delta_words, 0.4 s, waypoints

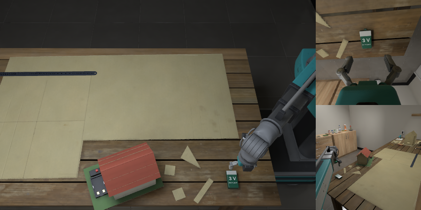R 332 1106 436, -1 100 0, 100 1 -2, 70. Camera 1233, 0 83 55, 100 0 0

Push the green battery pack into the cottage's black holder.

R down 106
